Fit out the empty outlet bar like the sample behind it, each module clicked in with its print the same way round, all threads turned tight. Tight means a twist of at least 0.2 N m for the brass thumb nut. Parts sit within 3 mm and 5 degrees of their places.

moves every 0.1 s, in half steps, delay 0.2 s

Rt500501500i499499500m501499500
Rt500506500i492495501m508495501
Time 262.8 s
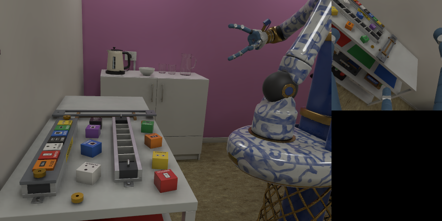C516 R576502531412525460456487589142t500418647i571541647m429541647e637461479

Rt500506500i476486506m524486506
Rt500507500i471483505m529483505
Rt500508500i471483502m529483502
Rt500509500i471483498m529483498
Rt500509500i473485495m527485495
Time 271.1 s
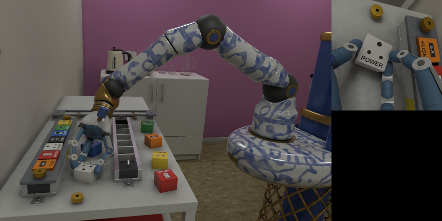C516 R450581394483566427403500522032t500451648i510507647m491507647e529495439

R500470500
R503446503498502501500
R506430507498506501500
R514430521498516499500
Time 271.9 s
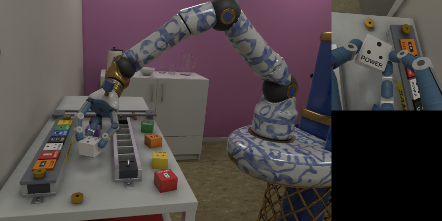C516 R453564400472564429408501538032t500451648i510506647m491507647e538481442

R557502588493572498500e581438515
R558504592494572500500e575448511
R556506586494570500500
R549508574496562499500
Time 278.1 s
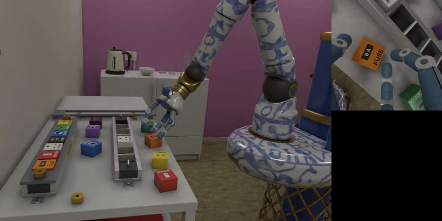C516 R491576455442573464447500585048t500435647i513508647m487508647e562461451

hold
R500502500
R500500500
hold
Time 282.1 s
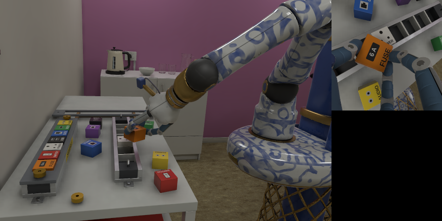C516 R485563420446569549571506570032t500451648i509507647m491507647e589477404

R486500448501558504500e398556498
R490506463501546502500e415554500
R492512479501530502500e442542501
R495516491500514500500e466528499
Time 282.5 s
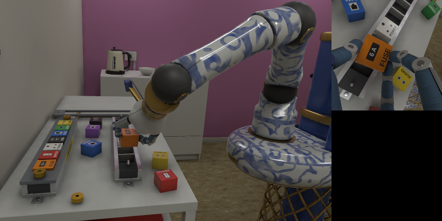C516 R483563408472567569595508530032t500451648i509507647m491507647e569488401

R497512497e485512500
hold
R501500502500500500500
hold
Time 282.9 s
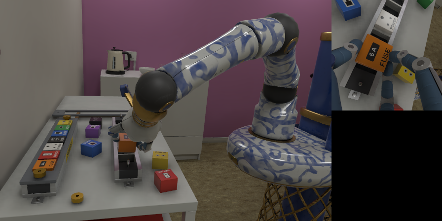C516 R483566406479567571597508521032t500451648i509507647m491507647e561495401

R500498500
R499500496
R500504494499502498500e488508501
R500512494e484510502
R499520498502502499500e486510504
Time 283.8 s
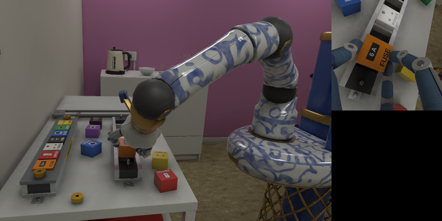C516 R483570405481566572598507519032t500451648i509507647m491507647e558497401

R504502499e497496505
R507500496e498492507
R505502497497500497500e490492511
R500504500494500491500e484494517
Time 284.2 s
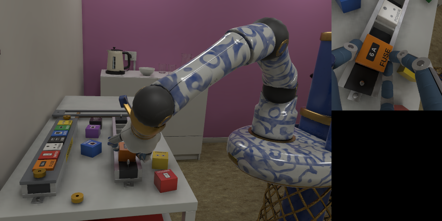C516 R483572405481566572598507519032t500451648i509507647m491507647e556497402

R495506503491500488500
R495506503491500488500
R494506502494500491500e478498518
R496506501497500495500
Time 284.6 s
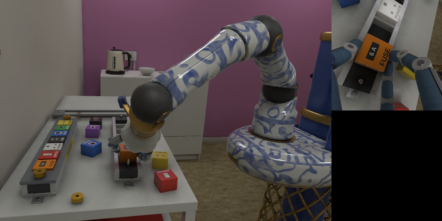C516 R483573405484570570598503519032t500451648i510506647m492506647e554496405

R499502502497500497500
hold
R500500500
hold
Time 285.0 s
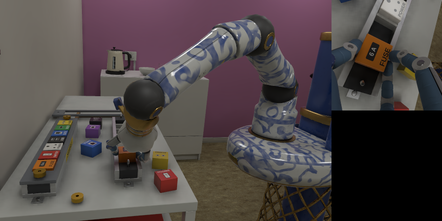C516 R483574405488573567598499519032t500451648i510506647m491507647e550496408

Rt500491500i502501500m497501500
hold
Rt500491500i503501500m497501500
Rt500491499i502501500m497502500
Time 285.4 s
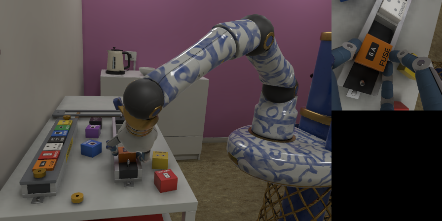C516 R483575405488573567598499519035t500447648i510506647m490507647e550496408

Rt500491499i500501500m499501500
Rt500492499
Ri500500499
Rt500499500i501500500m499499500
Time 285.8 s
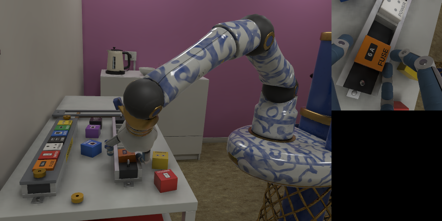C516 R483574405488573567598499519047t500435647i512508647m488509647e550496408

Rt500501500i501500500
Ri501500500
Rt500501500
hold
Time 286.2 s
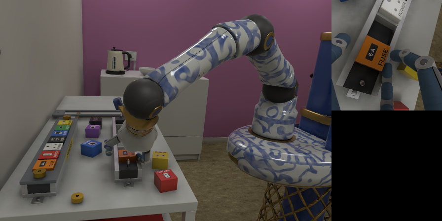C516 R483575405488573567598499519048t500433647i512508647m487508647e550496408

Rm500499499
hold
R504498501
R507494502m499498500e499490511
R507484502m499499500e496486516
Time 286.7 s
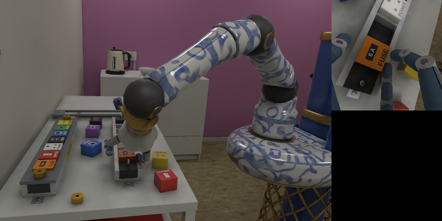C516 R483575405488573567598499519048t500434647i513507647m487508646e550496408

R502474501500498500500t500501500m500500501e498484515
R502472499502494499500e504480514
R506474498502486499500m501501500e510470514
R512482497500474500500e522456519
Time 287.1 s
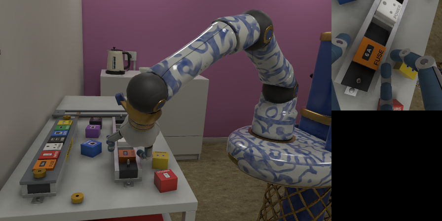C516 R484571405487573567598499520048t500434647i513507647m486507647e550493410

R517492493499460502500e536446519
R524498489501444502500
R527500486500434500500
R530498488500430500500
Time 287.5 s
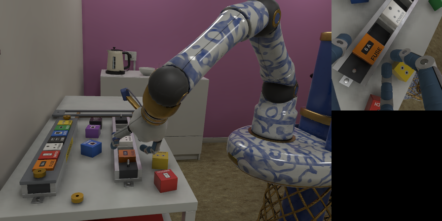C516 R486568404472573563591499541047t500435647i513507647m487507646e554484414

R528498490498428501500
R530500490498428501500
R528500490500428500500
R528500490500428500500
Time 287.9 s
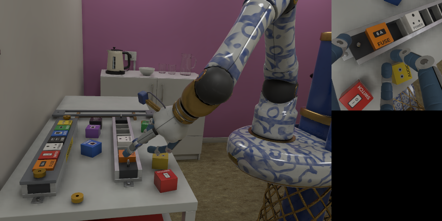C516 R491568401444573540559500581047t500435647i513507647m487507646e566471421

R527500491500428500500
R525500491500428500500
R524500489499428498500
R522500490498436499500
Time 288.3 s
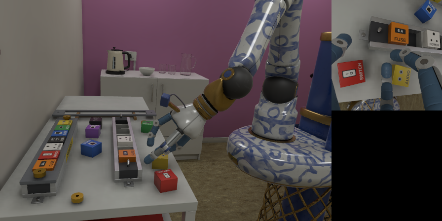C516 R497568398431572507510499600047t500435647i513507647m487507646e575461432

R519502493498448499500
R511510495500462500500
R505516497500476500500
R503520497500488500500
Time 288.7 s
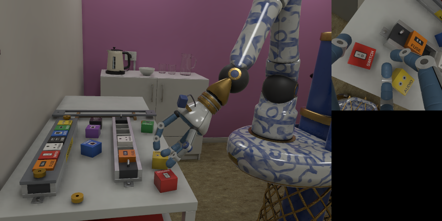C516 R501568395435573478468500595047t500435647i513507647m487507646e579457441

R501518498500494500500
R499510498
hold
hold
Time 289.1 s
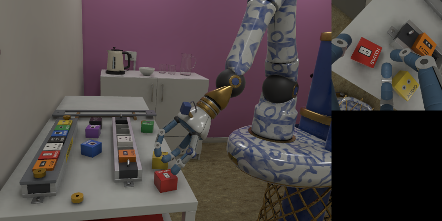C516 R502572395437573473460500592047t500435647i513507647m487507646e575457442

R499504498
R499510496500502500500
R499516496
R499520496498502501500
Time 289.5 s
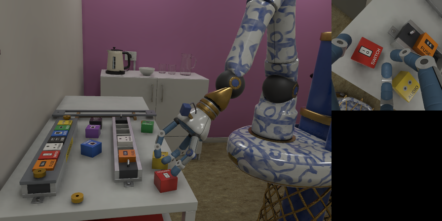C516 R502573394437573473460500592047t500435647i513507647m487507646e574458442

R499526498
R499530498
R500524500
R500514500
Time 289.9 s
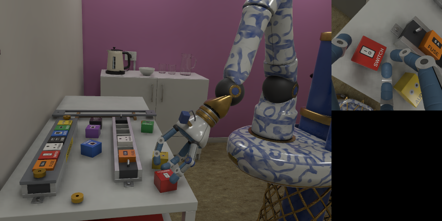C516 R502578394437573473461501592047t500435647i513507647m487507646e570460439

R501506502
hold
R500500500
hold
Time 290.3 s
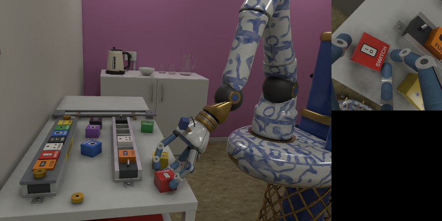C516 R502581394437573473461501592047t500435647i513507647m487507646e567462437

Rt500510501i497499500m503498500
hold
Rt500510501i497498500
Rt500510500i497498500m503499500
Rt500510500m502499500
Rt500510500
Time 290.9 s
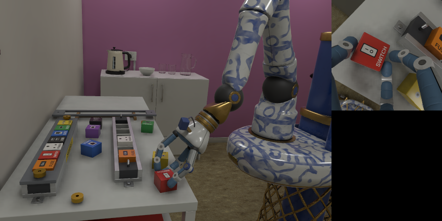C516 R502581394437573473461501592037t500444648i510506647m490506646e567462437

Rt500510499i498498499m502497500
Rt500511499i497496498m502496499
Ri497494498m502494499
Ri497493497m503493497
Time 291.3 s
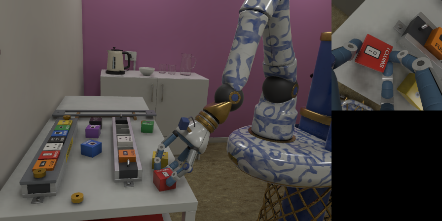C516 R502581394437573473461501592032t500451648i509507648m491507647e567462437

hold
Ri497493497
hold
R500498500
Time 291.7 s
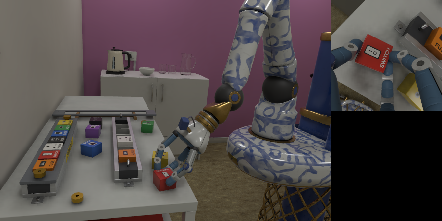C516 R502581394437573473461501592031t500451648i509506647m491507647e567462437

R500486500
R500472500
R501452502500502500500
R497436505502506499500
R494432508500516500500
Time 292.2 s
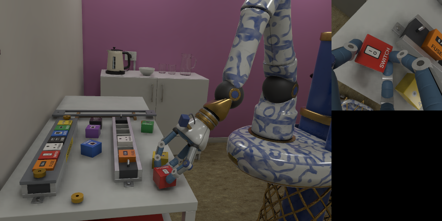C516 R502578394437573473461501592031t500451648i509506647m491507647e570460439

R490440511498528501500
R484464517498542501500
R477484523496556501500
R472496526497566503500
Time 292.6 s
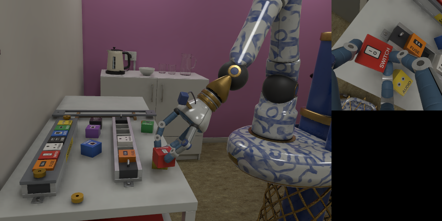C516 R501565395434573480471501596031t500451648i509506647m491507647e581456443

R469500529499572504500
R469502531499574504500e474530441
R469502531499576504500
R469500529499574504500
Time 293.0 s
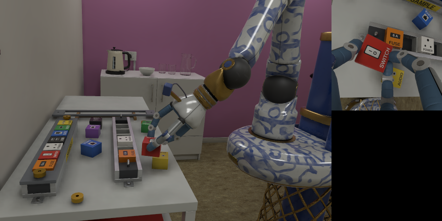C516 R495563401430571508515503599031t500451648i509506647m491507647e579459436

R467500530499574504500
R467500530499574504500
R467500530502572506500
R469502529503568505500
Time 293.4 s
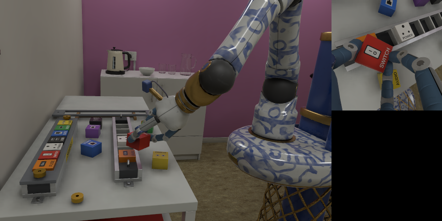C516 R488563408443570543564505577031t500451648i509506647m491507647e571467424

R470502527503562503500
R477506521501548504500
R481514515501534504500
R490518509501518502500
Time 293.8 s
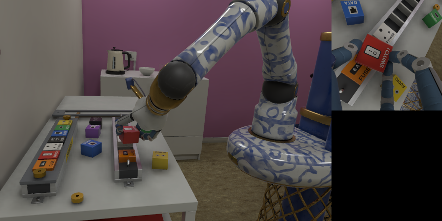C516 R482563415468568567593507537031t500451648i509506647m491507647e559479416

R495518505500508500500
R501510502
hold
hold
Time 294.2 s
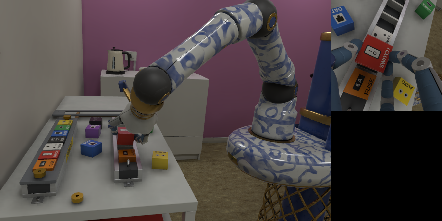C516 R480566417479567571597508521031t500451648i509506647m491507647e553486414

hold
R500510500502502499500
R502522499
R499526498501502498500
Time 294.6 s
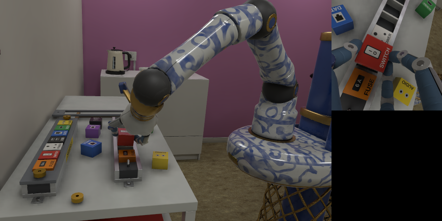C516 R480567417479567571597508521031t500451648i509506647m491507647e553486414

R500520500
R500512500
R500508500
R504504499
